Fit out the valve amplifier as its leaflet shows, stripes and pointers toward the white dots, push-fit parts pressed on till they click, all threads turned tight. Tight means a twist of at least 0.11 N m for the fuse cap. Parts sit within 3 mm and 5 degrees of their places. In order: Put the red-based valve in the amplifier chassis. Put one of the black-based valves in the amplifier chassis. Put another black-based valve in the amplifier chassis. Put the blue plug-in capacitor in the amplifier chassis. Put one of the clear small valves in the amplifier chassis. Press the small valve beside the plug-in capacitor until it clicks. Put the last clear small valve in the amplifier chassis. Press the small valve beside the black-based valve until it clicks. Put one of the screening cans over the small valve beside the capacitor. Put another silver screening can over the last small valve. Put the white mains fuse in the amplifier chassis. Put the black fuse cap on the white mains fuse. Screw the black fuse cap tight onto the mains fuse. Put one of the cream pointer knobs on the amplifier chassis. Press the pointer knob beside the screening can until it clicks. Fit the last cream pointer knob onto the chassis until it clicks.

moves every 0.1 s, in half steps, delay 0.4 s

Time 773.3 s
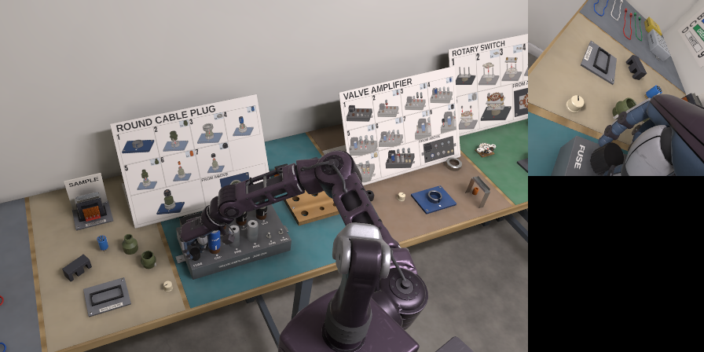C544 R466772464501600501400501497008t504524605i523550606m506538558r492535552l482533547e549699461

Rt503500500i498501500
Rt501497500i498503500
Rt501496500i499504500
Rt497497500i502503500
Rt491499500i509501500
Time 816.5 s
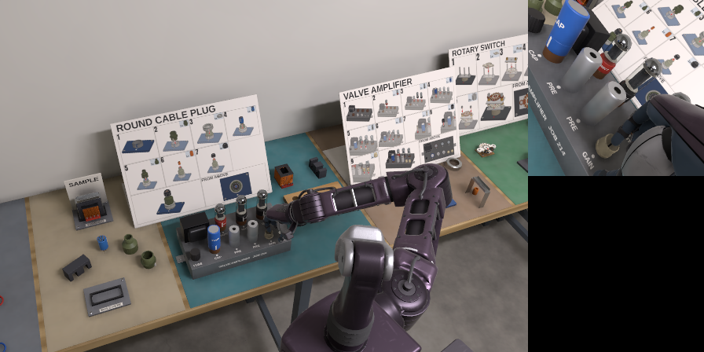C544 R518770479496600502430496571018t513518605i512560604m505536562r492534555l482533550e599703457

R502500498
R500490498i500502501
R498484498
R498482498i499500500
R498488496i500499499
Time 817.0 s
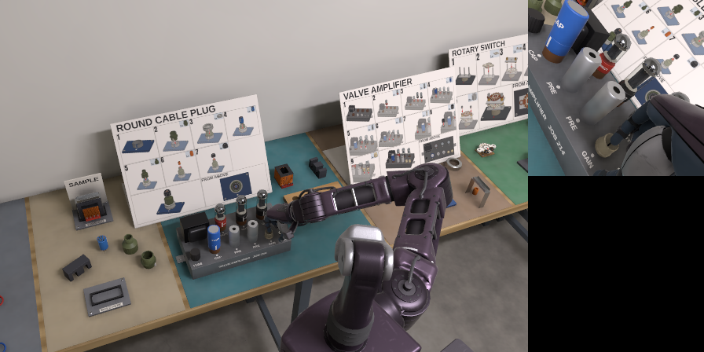C544 R518770479497600502430497571018t513518605i513560606m505536562r492534555l482533550e599702457

hold
Ri500499499
hold
hold
R502494498502496500500t500497500i500503500
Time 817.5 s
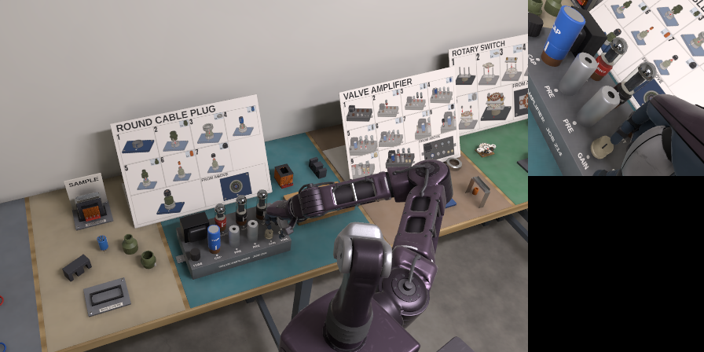C544 R518767479499600500430499571018t513518605i513561606m505536562r492534555l482533550e599700457

R504488500504492500500
R510478504506488500500
R514470506506482500500
R518460508510476500500
R522452510512472500500
R524446512514468500500e545498473
R526444513514466498500e543502473
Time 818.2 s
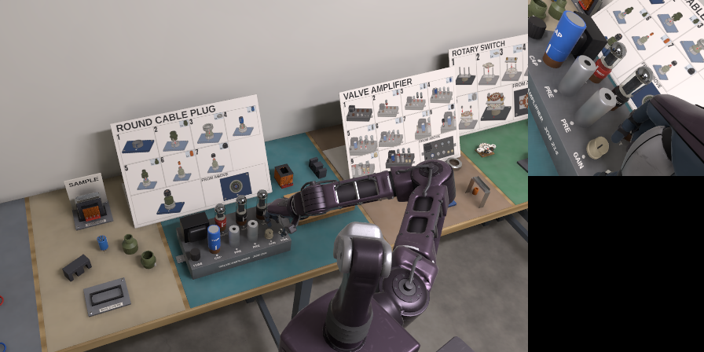C544 R520765480499600502426497567022t513515605i513563605m505537562r492534555l482533550e601699456

R526442513514466498500
R526442513514466500500
R524446514514468500500
R524448512514470498500
R520456510512474498500
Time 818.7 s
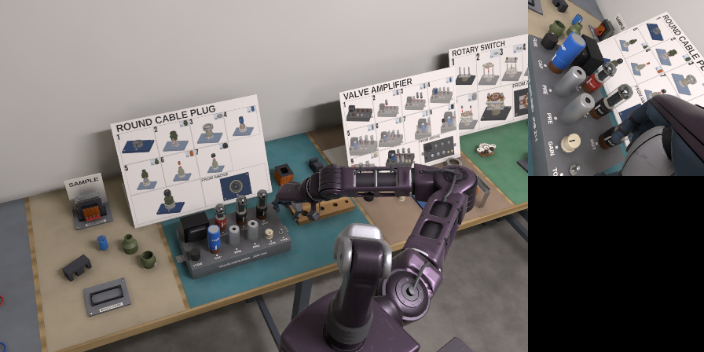C544 R526752483497599512411492546022t513515605i513564605m505537562r492534555l482533550e611698450

R516464508510478500500
R510476506506484500500
R506484502504490498500
hold
hold
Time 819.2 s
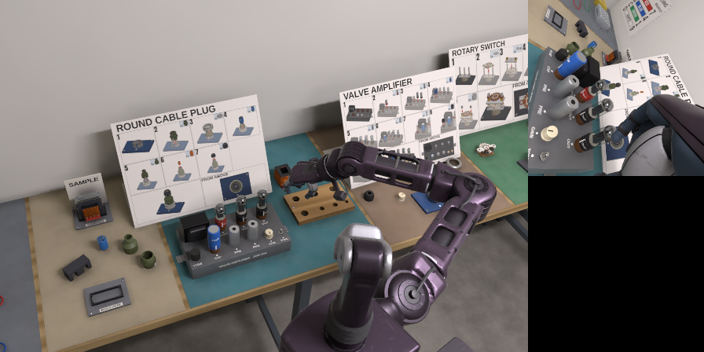C544 R532739487493597522403489521022t513515605i513564605m505537562r492534555l482533550e618698445

hold
B499499501
B498495503
B496489506
B493482509
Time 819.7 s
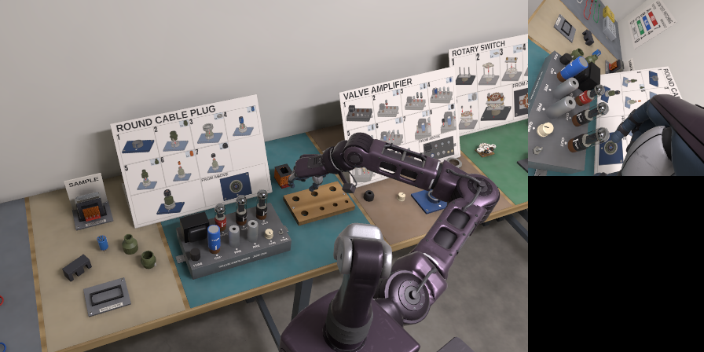C544 R534735488491596525401489510022t513515605i513564605m505537562r492534555l482533550e618698445

R504500500 B491477511
B489472514
B488467517
R498498498500498500500 B486461520
B484457522
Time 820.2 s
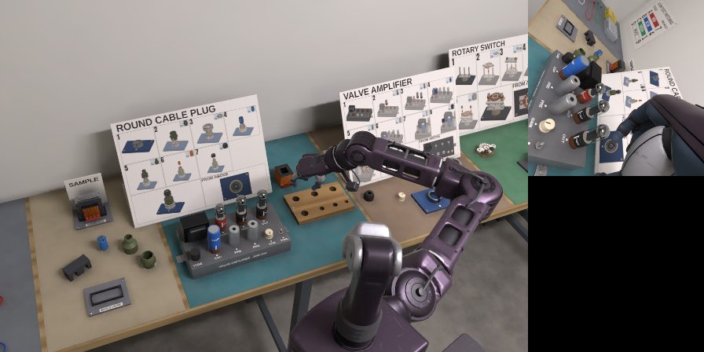C544 R537735490491596525401489508022t513515605i513564605m505537562r492534555l482533550e621699447

B482453524
B481450526
B480446528
R498500498 B479444529
B478441530
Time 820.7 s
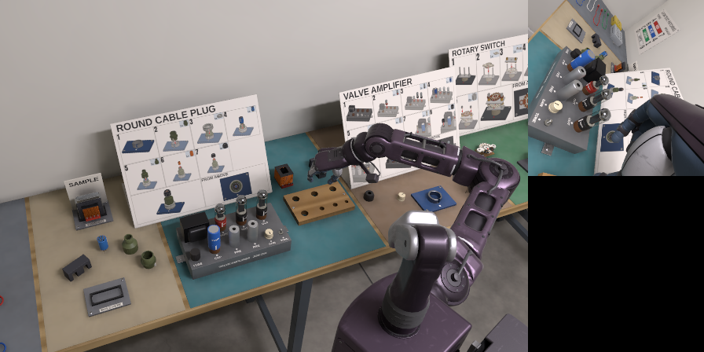C544 R548735495489596524401489500022t513515605i513564605m505537562r492534555l482533550e634699458

B478439531
B478439531
B478439532
B478438532
B478439531
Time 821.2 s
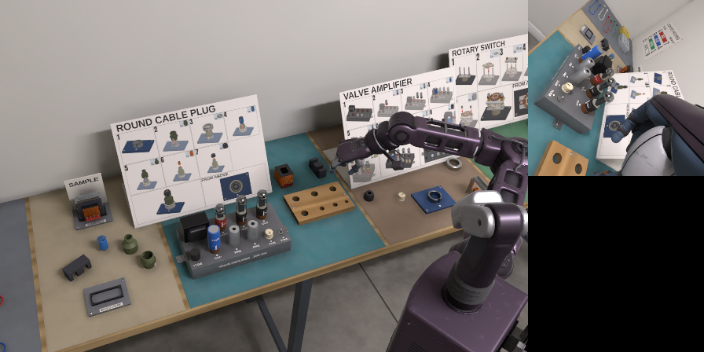C544 R563735504486596523401489489022t513515605i513564605m505537562r492534555l482533550e652699476

B478440531
B478442530
B479445528
B481447527
B482450526
